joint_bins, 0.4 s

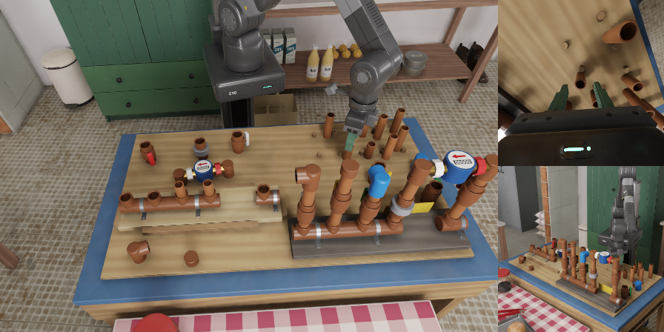R joints -29 49 84 0 48 -19, 550 196 88, 0 0 -100, -75 67 -1, 49. Torso joints 528. Base. Camera 1144 -236 763, -65 14 -75, 25 97 -3

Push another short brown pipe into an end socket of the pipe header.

128 140 129 128 115 128 114 128 128 128 128
